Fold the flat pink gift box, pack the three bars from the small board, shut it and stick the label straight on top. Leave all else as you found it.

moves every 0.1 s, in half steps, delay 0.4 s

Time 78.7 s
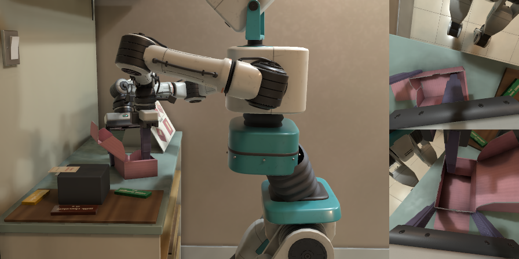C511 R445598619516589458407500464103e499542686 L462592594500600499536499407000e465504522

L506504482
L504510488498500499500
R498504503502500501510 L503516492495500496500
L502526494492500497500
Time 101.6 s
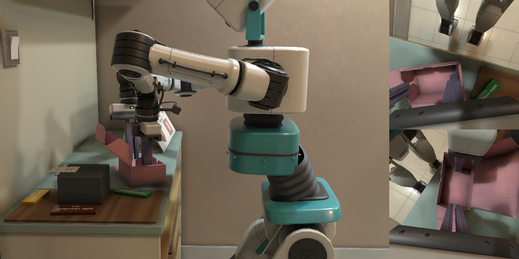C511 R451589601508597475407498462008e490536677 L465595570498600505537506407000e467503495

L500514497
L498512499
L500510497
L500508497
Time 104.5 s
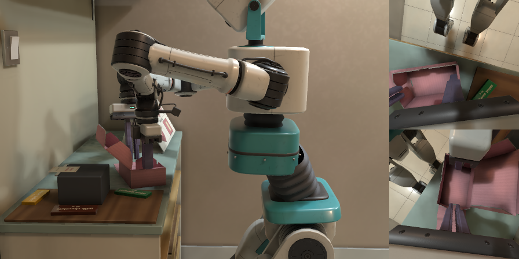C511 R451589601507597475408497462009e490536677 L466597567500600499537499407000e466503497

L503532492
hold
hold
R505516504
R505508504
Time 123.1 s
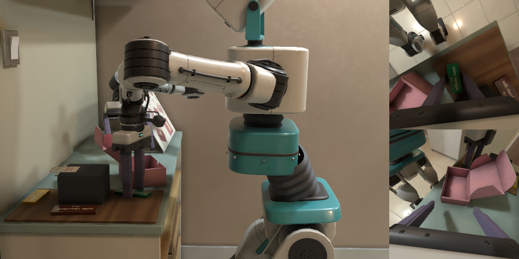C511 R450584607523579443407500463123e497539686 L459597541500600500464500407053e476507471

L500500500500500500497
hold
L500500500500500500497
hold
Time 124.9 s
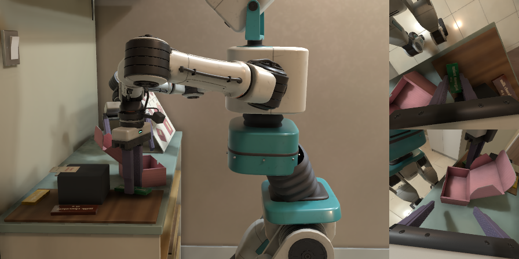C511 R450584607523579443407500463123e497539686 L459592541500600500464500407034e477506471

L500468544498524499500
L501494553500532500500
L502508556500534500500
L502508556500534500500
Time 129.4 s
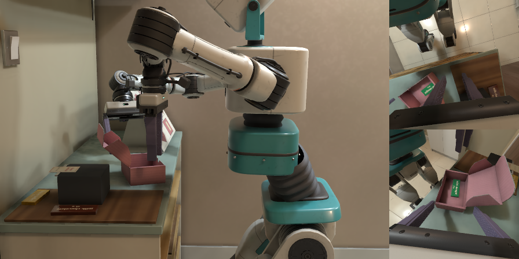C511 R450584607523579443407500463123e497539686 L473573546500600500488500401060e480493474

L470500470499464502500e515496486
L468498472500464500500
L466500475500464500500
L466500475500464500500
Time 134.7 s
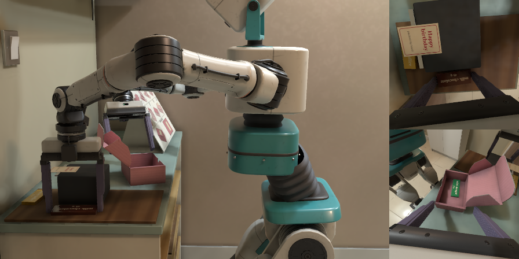C511 R450584607523579443407500463123e497539686 L428597509500600500600500507106e483506464

hold
L500470500
L500436500
L500412500
L503406502e516462499
L517418517500508500500e514462501
L537438534500518500500
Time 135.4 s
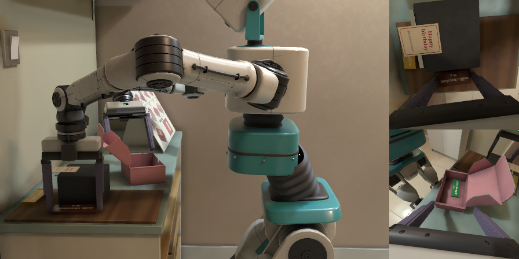C511 R450584607523579443407500463123e497539686 L428595509500600500600500507105e483505463

L554468552500526500500
L564492561500532500500
L569502565501536498500
L569504565501536498500
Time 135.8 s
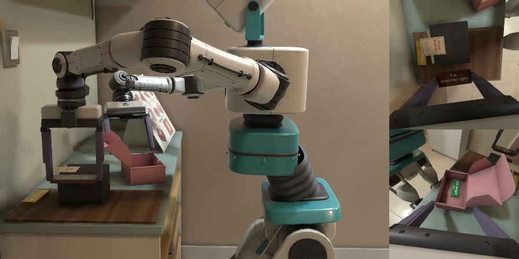C511 R450584607523579443407500463123e497539686 L429577510500600500600500506105e486498463

L569504565501536498500e489484522
L569504565500536497500
L569502565500536500500
L567502564500536500500
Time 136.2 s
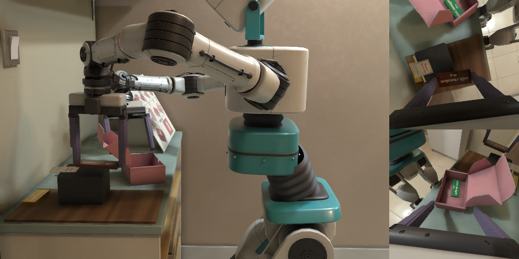C511 R450584607523579443407500463123e497538686 L443572523499600500598501482105e487495463

L566502565501536498500
L563504570501536498500
L550504578501536498500e468482568
L535506585501536498500e466486581
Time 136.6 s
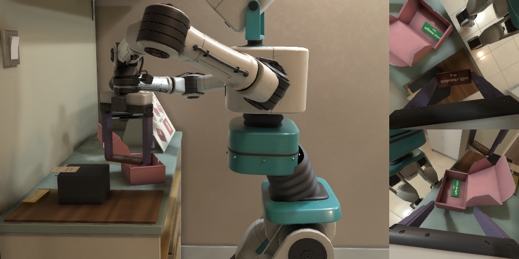C511 R450584607523579443407500463123e497538686 L456572536500600499591500459105e484491469

L510508589501536498500e465498586
L484508590501536498500
L465506586501534498500
L456508581502534501500
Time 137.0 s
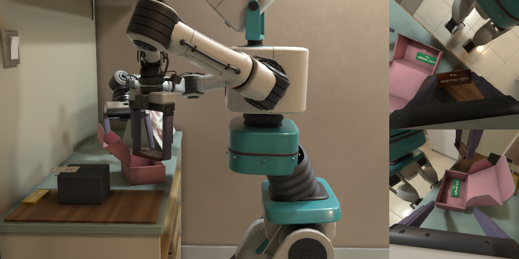C511 R450584607523579443407500463123e497538686 L471573553499600500574500433105e478488481

L452518576502536501500
L454530570502534501500
L468558548502520501500
L481582523e488538531
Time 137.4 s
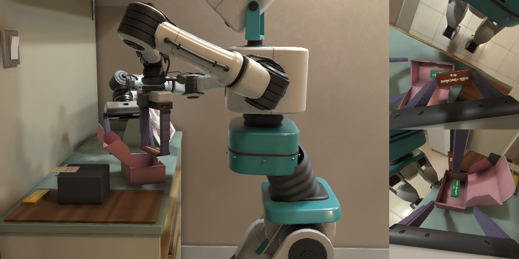C511 R450584607523579443407500463123e497539686 L471575570500600499556499417105e470489500

L493582507
L497562500502498501509
L498534499
hold
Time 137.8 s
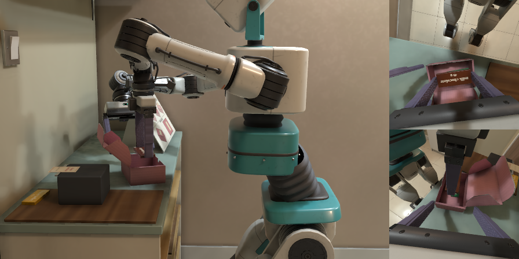C511 R450584607523579443407500463123e497538686 L461582587501600499533499405105e466497514

hold
L501500498
hold
hold
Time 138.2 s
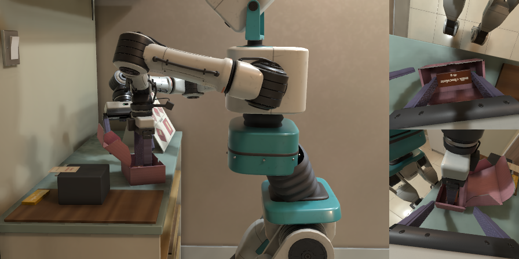C511 R450584607523579443407500463123e497539686 L460596588500600500533500406105e464504517

hold
hold
hold
L502456501
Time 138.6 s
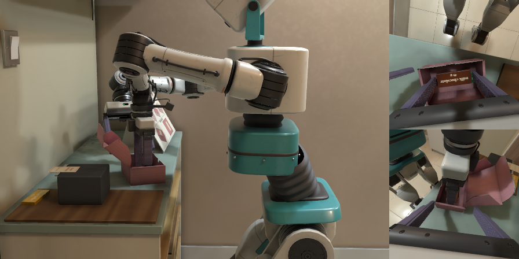C511 R450584607523579443407500463123e497539686 L460596588500600500533500406114e464504517

L503412500
L508398489500502500500
L514412473
L527442446499506502500
L538472421499510504500e521468424
L543490407499510504500
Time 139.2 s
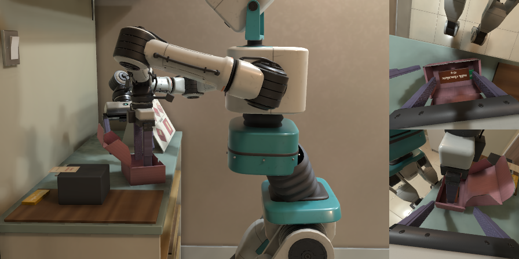C511 R450584607523579443407500463123e497539686 L460586588500600500533500406114e466499515

L541498403498510503500
L526500403498510503500
L507498401498510503500
L474500407498510503500e538514414
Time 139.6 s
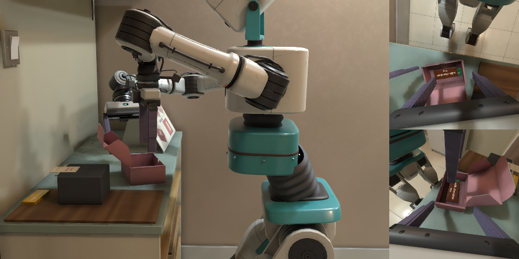C511 R450584607523579443407500463123e497539686 L466573577498600500529501404114e469491503

L443502422498512503500e533518430
L420500440498512503500e521520454
L409500451498510503500
L403500459496510505500
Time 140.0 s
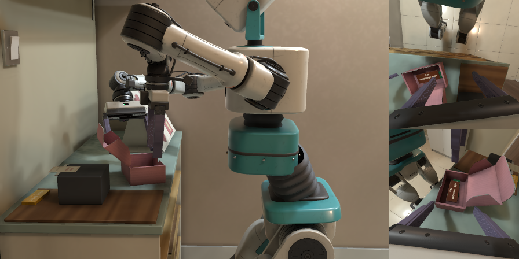C511 R450584607523579443407500463123e497539686 L471572556494600500521502402114e476491482

L400502464498510506500
L398502470498510506500
L397502475498510506500e487508515
L396500484498510506500e482502524
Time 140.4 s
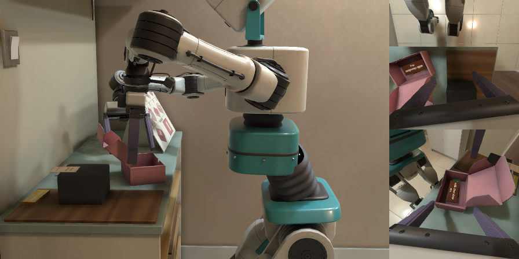C511 R450584607523579443407500463123e497538686 L456572541492600500513501401114e482495470

L395500488500510507500
L395502491500510507500
L394502492500512507500
L394502497500512507500
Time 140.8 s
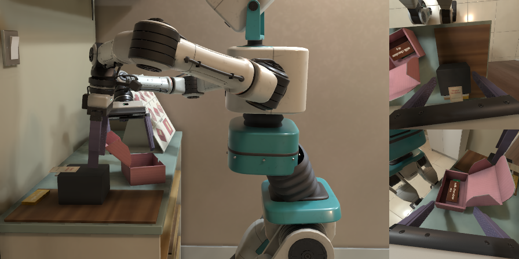C511 R450584607523579443407500463123e497539686 L434573534489599500505501400114e480499470

L401502497498510506500
L438502500499506504500
hold
hold
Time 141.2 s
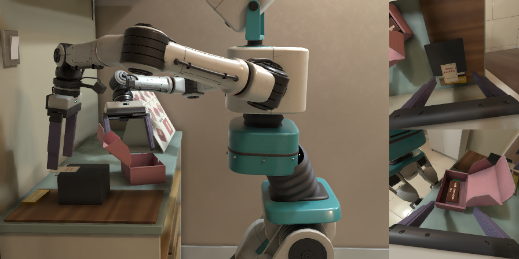C511 R450584607523579443407500463123e497539686 L414573532486599501498500400114e474501478

L499498502
hold
hold
L502536501
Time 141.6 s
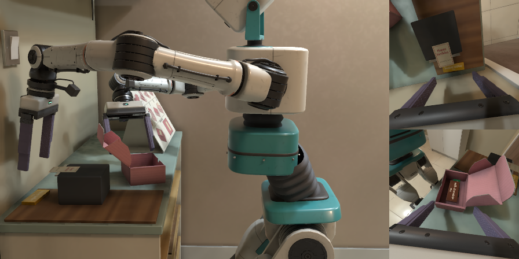C511 R450584607523579443407500463123e497539686 L397573531484599501492500400114e469504486

L502574501
L500588500e492534501
L500578500e493530503
L502564501e497524500
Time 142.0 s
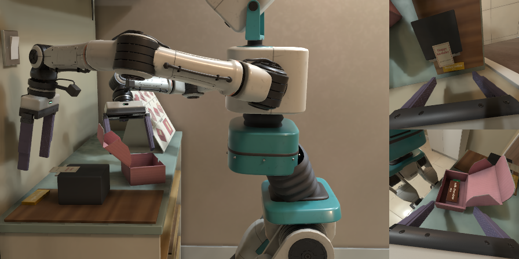C511 R450584607523579443407500463123e497539686 L397574531483598501492500400114e469504486

L500548500
L500526500
hold
hold
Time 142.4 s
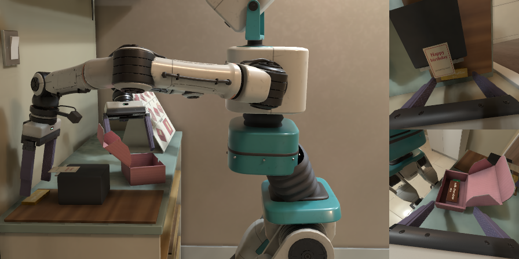C511 R450584607523579443407500463123e497538686 L397590531483599501492500400114e468511486

L500500500500500500497
hold
hold
hold
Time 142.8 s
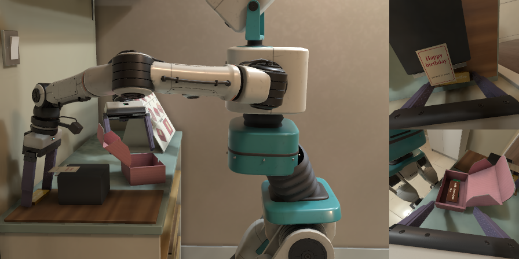C511 R450584607523579443407500463123e497539686 L398596531483599501492500400114e468514486

L500498500500500500497
hold
L500500500500500500497
hold
L500500500500500500497
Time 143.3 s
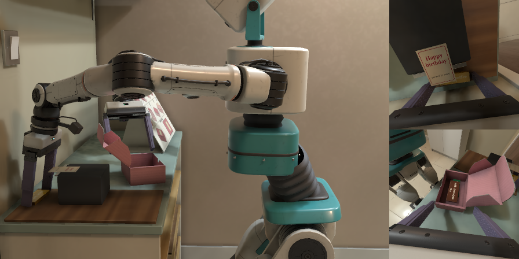C511 R450584607523579443407500463123e497539686 L398596531483599501492500400108e468514486

hold
L500500500500500500497
hold
L500500500500500500497
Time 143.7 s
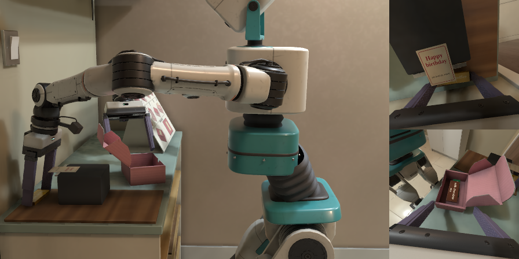C511 R450584607523579443407500463123e497539686 L398596531483599501492500400102e468514486

hold
L500500500500500500497
hold
hold
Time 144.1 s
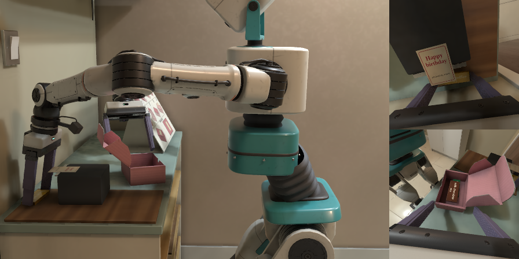C511 R450584607523579443407500463123e497539686 L398596531483599501492500400096e468514486

L500500500500500500497
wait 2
L500468500
L500434500
L500408500
L504402501
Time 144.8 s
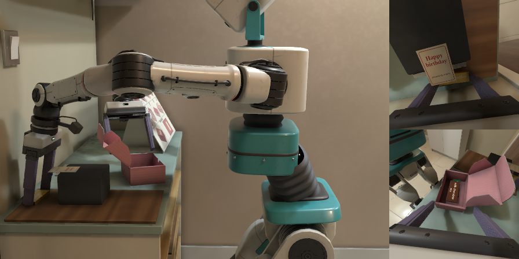C511 R450584607523579443407500463123e497539686 L398596531483599501492500400093e468514486

L528416503500496500500
L560440506500494500500
L584470507498492499500
L600494508498490499500e532478452
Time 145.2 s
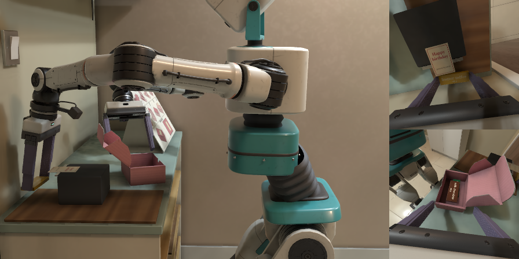C511 R450584607523579443407500463123e497539686 L398584531483598502492500400093e469508485

L606506510501490498500e533480455
L608506512501488498500
L607506516500488497500
L605508522500488497500
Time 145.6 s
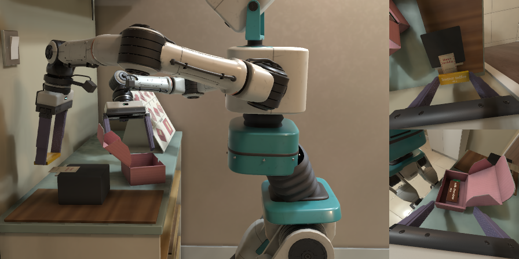C511 R450584607523579443407500463123e497539686 L409570532482598500496500400093e474501479

L603506528501488498500
L604506534501490498500e505480506
L602504537500490497500
L600506543500488497500
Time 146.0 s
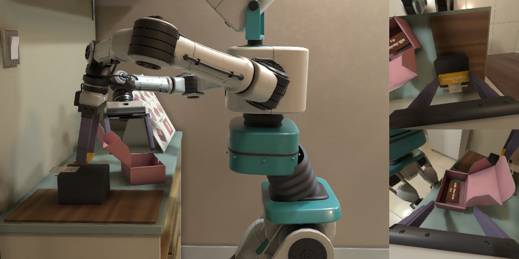C511 R450584607523579443407500463123e497538686 L432571535482598499504500400093e480497470

L593506553501488498500
L583506563501490498500
L556508580501490498500e466474594
L523510594501490498500e465482610
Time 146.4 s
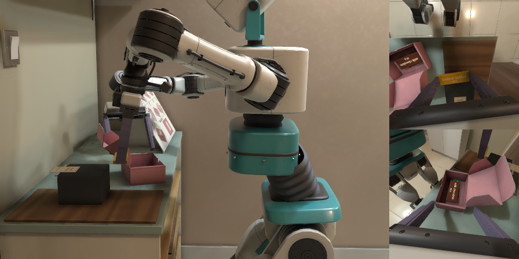C511 R450584607523579443407500463123e497539686 L454572542482598497512500401093e481493471

L489508601501490498500e468496608
L466510599501488498500e474508600
L455512596501488498500
L453518589503490500500
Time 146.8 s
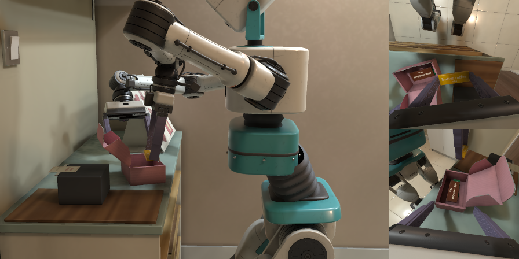C511 R450584607523579443407500463123e497538686 L471573555482598496521500402093e476488486

L462544569502494501500
L473572544
L485578521
L494566505503500502510
